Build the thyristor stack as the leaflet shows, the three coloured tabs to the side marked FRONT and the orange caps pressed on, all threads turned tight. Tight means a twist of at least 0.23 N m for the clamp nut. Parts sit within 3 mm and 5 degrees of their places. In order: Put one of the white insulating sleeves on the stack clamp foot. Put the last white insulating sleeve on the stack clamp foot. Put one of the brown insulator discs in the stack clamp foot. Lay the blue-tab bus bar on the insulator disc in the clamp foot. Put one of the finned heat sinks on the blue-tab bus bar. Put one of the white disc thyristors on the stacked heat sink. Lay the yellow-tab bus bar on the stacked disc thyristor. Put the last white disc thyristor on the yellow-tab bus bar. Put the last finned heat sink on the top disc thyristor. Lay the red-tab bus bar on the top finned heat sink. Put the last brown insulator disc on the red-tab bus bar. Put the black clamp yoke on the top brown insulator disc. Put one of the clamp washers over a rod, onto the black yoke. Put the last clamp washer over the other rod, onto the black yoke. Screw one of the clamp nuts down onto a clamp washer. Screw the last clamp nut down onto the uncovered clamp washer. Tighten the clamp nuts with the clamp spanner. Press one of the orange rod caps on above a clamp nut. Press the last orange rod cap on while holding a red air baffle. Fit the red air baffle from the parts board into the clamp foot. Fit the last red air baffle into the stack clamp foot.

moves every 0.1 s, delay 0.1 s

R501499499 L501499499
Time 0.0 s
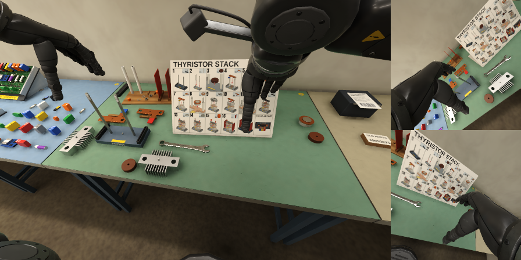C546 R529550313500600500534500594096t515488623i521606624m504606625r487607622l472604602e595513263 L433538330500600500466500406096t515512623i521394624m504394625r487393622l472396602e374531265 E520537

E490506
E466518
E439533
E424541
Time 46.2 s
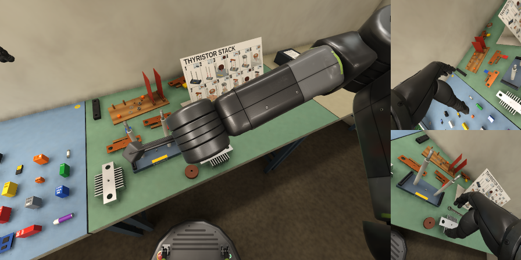C552 R498590305513599505470499595068t515505625i524588625m507588625r490540566l478539559e573526306 L402537313500600500500500400096t515512623i521394624m504394625r487393622l472396602e370520224 E500548

R501557499500502498500
R500553500
R500544499500501499500
R501533500
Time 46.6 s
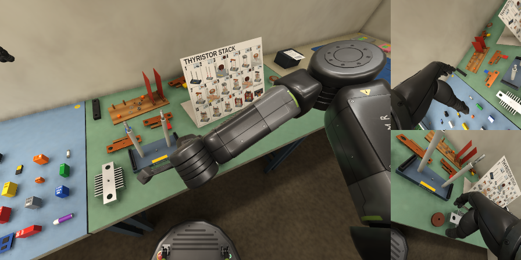C552 R499612305515599504473500596068t515505625i524588625m507588625r490540566l478539559e567539309 L402537313500600500500500400096t515512623i521394624m504394625r487393622l472396602e370520224 E500548

R501522500500501499500
R501514500
R501507499
R501502499
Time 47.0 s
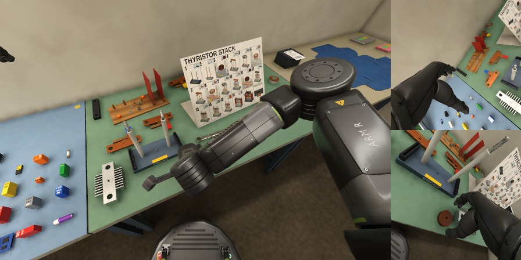C552 R499622305517599504474500596068t515505625i524588625m507588625r490540566l478539559e564546310 L402537313500600500500500400096t515512623i521394624m504394625r487393622l472396602e370520224 E500548

hold
hold
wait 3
R502507500501500500500
R503516501
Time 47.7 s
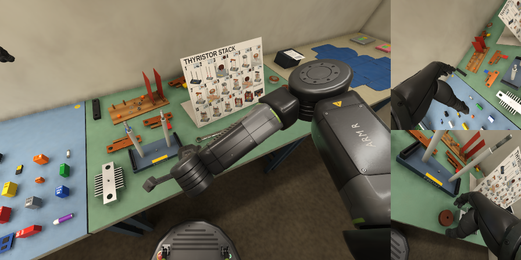C552 R499623304517599504474500596068t515505625i524588625m507588625r490540566l478539559e564546310 L402537313500600500500500400096t515512623i521394624m504394625r487393622l472396602e370520224 E500548

R503521501
R502520500
R501515500
R501511499
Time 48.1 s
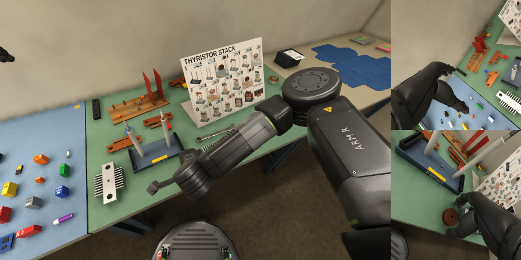C552 R499631305517598505474500596068t515505625i524588625m507588625r490540566l478539559e563551310 L402537313500600500500500400096t515512623i521394624m504394625r487393622l472396602e370520224 E500548

R501506500
hold
hold
Rt500502500i500497500m500497500
Rt500504500i500495500m500495500
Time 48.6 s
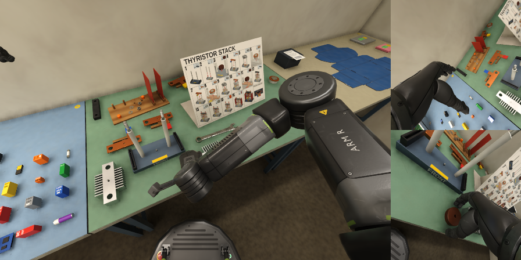C552 R499633305517598505474500596067t515505625i523588625m507587626r490540566l478539559e563553310 L402537313500600500500500400096t515512623i521394624m504394625r487393622l472396602e370520224 E500548

hold
Rt500504500i500495500m500495500
Rt500504500i500495500m500495500
Ri500495500m500495500
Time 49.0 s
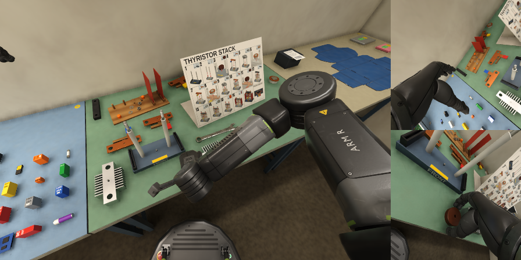C552 R499633305517598505474500596057t515510625i523582625m507581626r490540566l478539559e563553310 L402537313500600500500500400096t515512623i521394624m504394625r487393622l472396602e370520224 E500548

Rt500504500i500495500m500495500
Rt500504500i500495500m500494500
Rt500504500i500495500m500494500
Rt500504500i500495500m500494500
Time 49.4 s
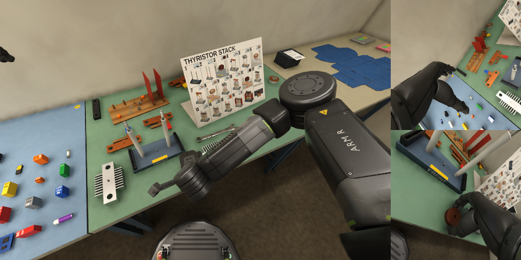C552 R499633305517598505474499596048t515513625i523578625m507575626r490540566l478539559e563552310 L402537313500600500500500400096t515512623i521394624m504394625r487393622l472396602e370520224 E500548

Rt500499500i500495500m500500499
Ri500495500
Ri500495500
Rt500505500i500499500m499497500
Rt501511499i500497499m499494499r500500498l501500499
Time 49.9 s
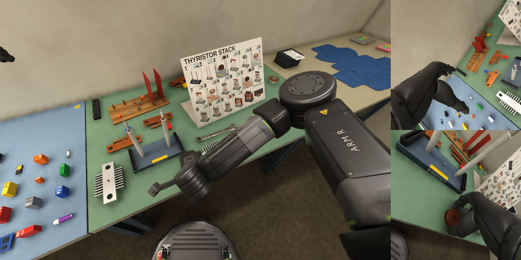C552 R499633305517598505474499596048t515512625i523574626m507575625r490540566l478539559e563552310 L402537313500600500500500400096t515512623i521394624m504394625r487393622l472396602e370520224 E500548

Rt501517498i500495499m499492499r500500497l501501497
Ri500494499
Rt501516498i499492499m500491498r500500497
R501498500r500500497l500500498
R501493500t500515498l500500498
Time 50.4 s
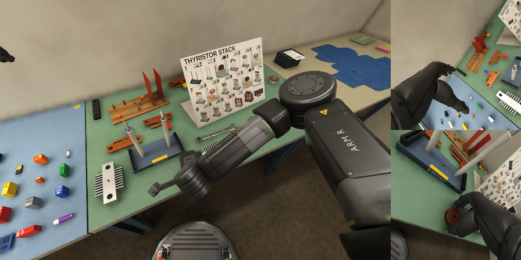C552 R499633305517598505474499596044t515515625i524574625m506574625r490540563l479540556e563553310 L402537313500600500500500400096t515512623i521394624m504394625r487393622l472396602e370520224 E500548

R501485500r500500497l500500498
R501477500r500500497l500501498
R501474499
R501477499r500501498l500501498
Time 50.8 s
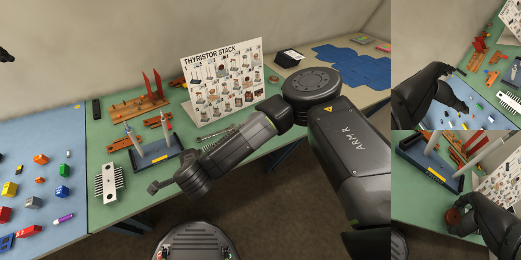C552 R499627305517598505474500596044t515514625i523573625m506573625r490540559l479540553e564548310 L402537313500600500500500400096t515512623i521394624m504394625r487393622l472396602e370520224 E500548

R501483500
R501491500
Rr499501499l500501499
hold
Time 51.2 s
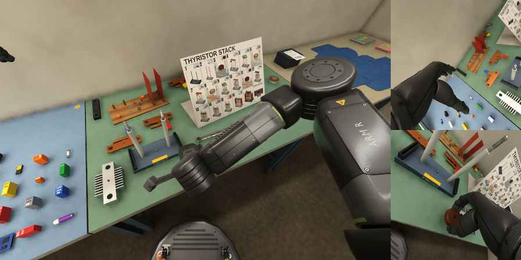C552 R500622305517598505474500596044t515514625i523573625m506573625r490541558l478541552e565545310 L402537313500600500500500400096t515512623i521394624m504394625r487393622l472396602e370520224 E500548

hold
Rr500501499
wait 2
R501488500
R501475500500499500500
R501459500500498500500
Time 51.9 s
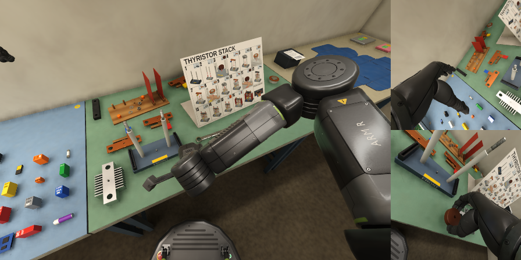C552 R499620305517598505474500596044t515514625i523573625m506573625r490542556l478542551e565544310 L402537313500600500500500400096t515512623i521394624m504394625r487393622l472396602e370520224 E500548

R501449499500498500500
R500441500500498500500
R498439501500497500500
R493440504500497500500
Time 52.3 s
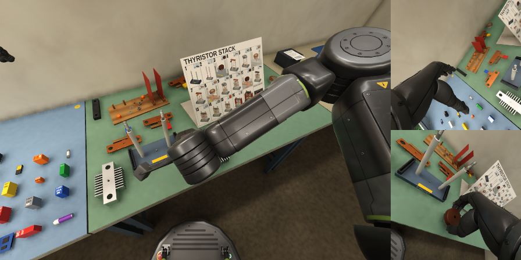C552 R499597305517598506470500595044t515514625i523573625m506573625r490542556l478542551e570529307 L402537313500600500500500400096t515512623i521394624m504394625r487393622l472396602e370520224 E500548

R487442508500496500500
R476448515500496500500
R466456521500495500500
R457468526500495500500
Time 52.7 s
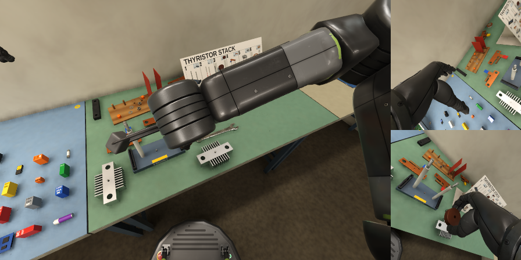C552 R493579309517598506466500594044t515514625i523573625m506573625r490542556l478542551e570520305 L402537313500600500500500400096t515512623i521394624m504394625r487393622l472396602e370520224 E500548

R453477528500495500500
R452484529500495501500
R454488528501495501500
R461495525501496501500
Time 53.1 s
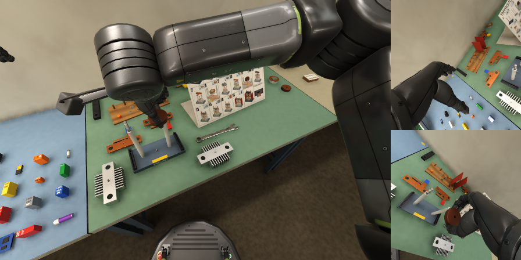C552 R473570321516598507459500591044t515514625i523573625m506573625r490542556l478542551e555518304 L402537313500600500500500400096t515512623i521394624m504394625r487393622l472396602e371520224 E500548

R471501519501497500500
R483507512
R493509505
R499507501t499516498r500501499
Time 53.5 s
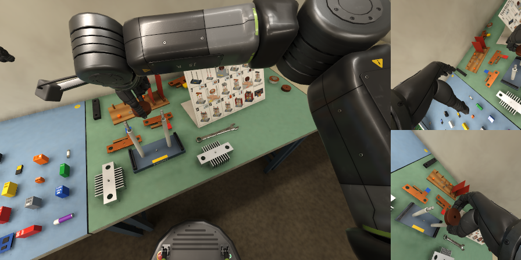C552 R464572326517598508457500590044t515514625i523573625m506573625r490542556l478542551e548519304 L402537313500600500500500400096t515512623i521394624m504394625r487393622l472396602e371520224 E500548

hold
hold
hold
hold
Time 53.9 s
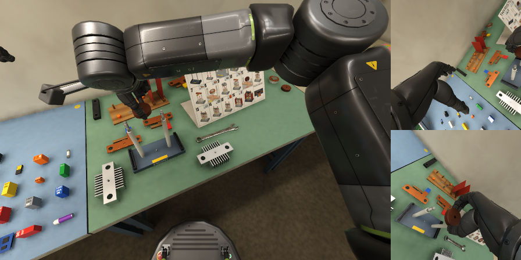C552 R464573326516598508457500590044t514514625i523573625m506573625r490543556l478542551e547520304 L402537313500600500500500400096t515512623i521394624m504394625r487393622l472396602e371520224 E500548

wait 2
R501510499500500501500
R500521499
R500535499e497529508 Le499502499
R500542499e496545511
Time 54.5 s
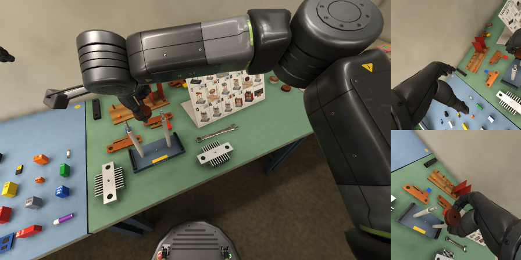C552 R464578326515598508457499590044t514514625i523573625m506573625r490543556l478542551e547525306 L402537313500600500500500400096t515512623i521394624m504394625r487393622l472396602e371520224 E500548

R501548499t502516498m500491497e498554511
R501549500e497553507
R501549500e499554504
R501549499e499554501
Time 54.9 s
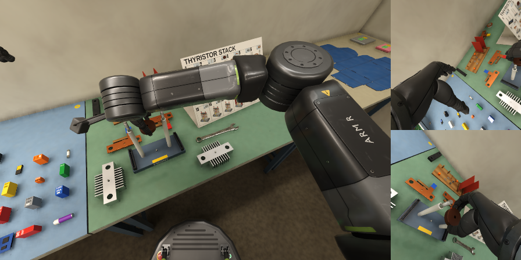C552 R464594326515598508457499590044t515514625i523573625m506573625r490543556l478542551e547540309 L402537313500600500500500400096t515512623i521394624m504394625r487393622l472396602e371520224 E500548

R501549499e500553498
R501546500e499545495
R501540500e499535494
R501531499e499528494
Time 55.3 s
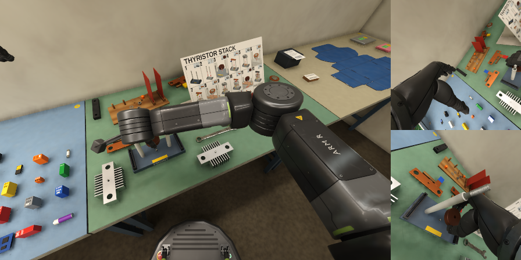C552 R464613326515598508457500590044t515514625i523573625m506573625r490543556l478542551e547559308 L402537313500600500500500400096t515512623i521394624m504394625r487393622l472396602e371520224 E500548

R500522499e499523495
R501514499e500519496
R501506500
hold
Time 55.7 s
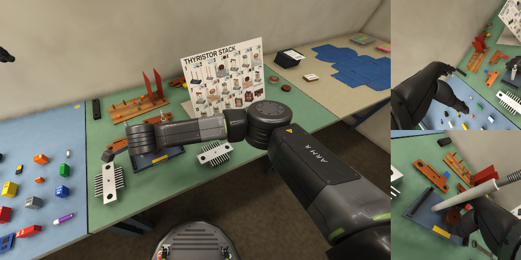C552 R464623326515598508457499590044t515514625i523573625m506573625r490543556l478542551e547570306 L402537313500600500500500400096t515512623i521394624m504394625r487393622l472396602e371520224 E500548

hold
hold
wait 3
R501503500500499501500
R501507500499499501500
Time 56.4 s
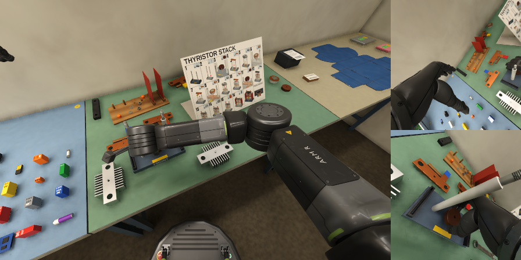C552 R463623326515598508457499590044t515514625i523573625m506573625r490543556l478542551e547570306 L402537313500600500500500400096t515512623i521394624m504394625r487393622l472396602e371520224 E500548

R502510500
R502508500
R501505500
R501502500
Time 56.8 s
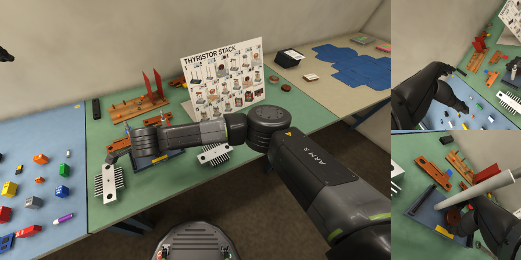C552 R464627326515599507456500590044t515514625i523573625m506573625r490543556l478542551e547571306 L402537313500600500500500400096t515512623i521394624m504394625r487393622l472396602e371520224 E500548

hold
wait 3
Rt500516498m501492498
hold
hold
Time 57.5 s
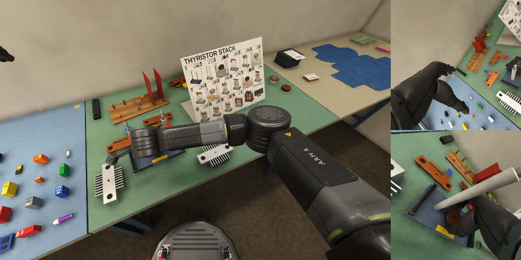C552 R464627326514599507456500590044t515514625i523573625m507573625r490543556l478542551e547572306 L402537313500600500500500400096t515512623i521394624m504394625r487393622l472396602e371520224 E500548

Rt500508499i499497499m500496499
Rt501500500i499500500m499500500
Rt500499500i500501500m499501500
Rt500499500i500502500m500502500
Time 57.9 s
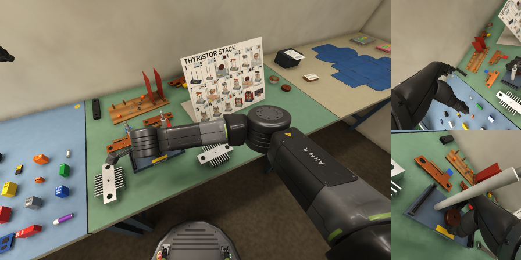C552 R464627326515599507456500590045t515513625i523573625m507573625r490543556l478542551e547572306 L402537313500600500500500400096t515512623i521394624m504394625r487393622l472396602e371520224 E500548

Rt500498500i500502500m500502500
Rt500498500i500503500m500503500
Rt500493500i500510500m500510500r500499504l501498502
Rt500496500l500499503
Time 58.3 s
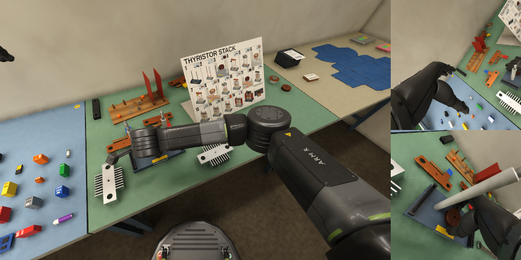C552 R464627326515599507456500590051t515510625i523576625m506576625r490543556l478542551e547572306 L402537313500600500500500400096t515512623i521394624m504394625r487393622l472396602e371520224 E500548

Rt500498500r500498507l501498505
Rl500499503
R501495499t500501500r500500504
R501486499r500500502l500500502
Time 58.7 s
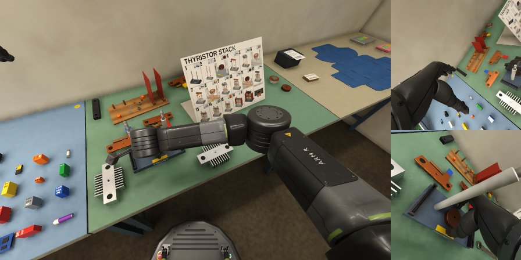C552 R464627326515599507456500590062t515507625i523585625m507585625r490541563l478540556e547572306 L402537313500600500500500400096t515512623i521394624m504394625r487393622l472396602e371520224 E500548

R501472500r500500502
R501460500
R501450500r500500502l500500502e498477505
R501444499r500499501e497472505
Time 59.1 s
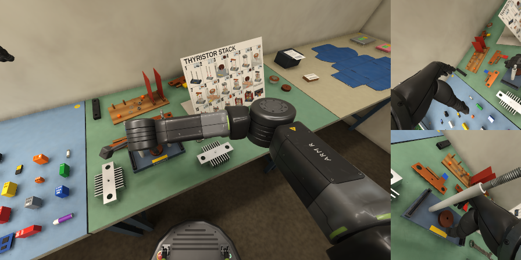C552 R464614326514599508456500590062t515508625i523585625m507585625r490541565l478540558e548565308 L402537313500600500500500400096t515512623i521394624m504394625r487393622l472396602e371520224 E500548

R501440499e497458505
R501439499e496445504
R501441499l501499501e497441501
R501443499e499441498
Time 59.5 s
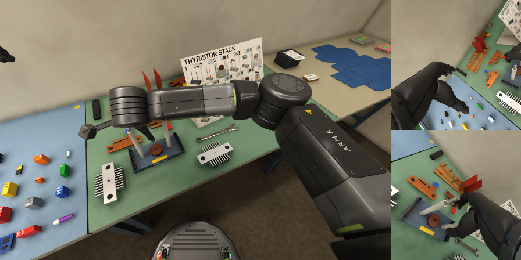C552 R464595326514599508456500590062t515508625i523585625m506585625r490540566l478540559e547552309 L402537313500600500500500400096t515512623i521394624m504394625r487393622l472396602e371520224 E500548

R501450499e500442494
R502460500e498456493
R501470500
R501480500
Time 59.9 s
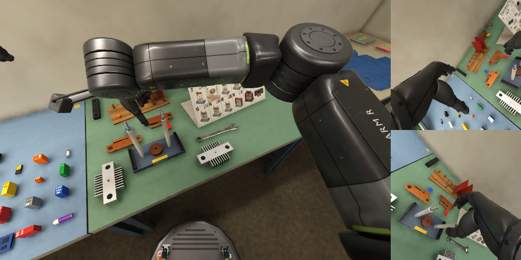C552 R464576326515599508456500590062t515508625i523585625m506585625r490540566l479539560e548529307 L402537313500600500500500400096t515512623i521394624m504394625r487393622l472396602e371520224 E500548

R501488500
hold
hold
hold
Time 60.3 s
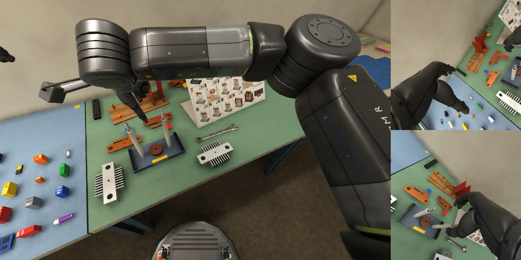C552 R464573326515599507456500590062t515508625i523585625m506585625r490540566l479539560e548528307 L402537313500600500500500400096t515512623i521394624m504394625r487393622l472396602e371520224 E500548

hold
Li499500500m500507500r500502500
Li497500500m500533494r500520501l501508504
Li495500500m501556473r501552487l503537506
Li495500500m502552456r502563458l507561486
Lm502530459r502544447l507556457
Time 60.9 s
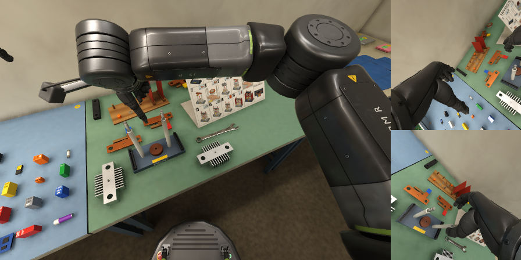C552 R464573326515599507456500590062t515508625i523585625m506585625r490540566l479539560e548528307 L402537313500600500500500400076t515512623i517395624m505447601r488443609l474432608e371520224 E500548

Lr502517459l505529452
Lm501502492r501502485l501505470
Lm500501495r500500498l500499492
Lm500500496r500500498l500500498
